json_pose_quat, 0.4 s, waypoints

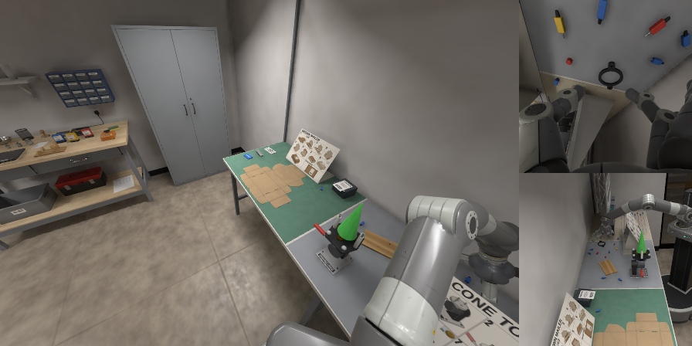R 497 -571 148, -18 -39 -91, 90 -44 1, 68, tips 0 -47 175, 30 124 157, 0 44 178, -30 124 157. Base. Camera 23 181 903, 75 22 -62, 28 -96 0
{"arm": {"position": [0.497, -0.571, 0.148], "rotation": [0.120, 0.829, 0.516, -0.181], "gripper": 0.068, "thumb": [0.000, -0.047, 0.175], "index": [0.030, 0.124, 0.157], "middle": [0.000, 0.044, 0.178], "ring": [-0.030, 0.124, 0.157]}, "base": [0.000, 0.000, 0.000]}

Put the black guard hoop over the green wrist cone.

{"arm": {"position": [0.479, -0.657, 0.056], "rotation": [0.142, 0.812, 0.532, -0.194], "index": [0.030, 0.124, 0.158], "ring": [-0.030, 0.125, 0.157]}}
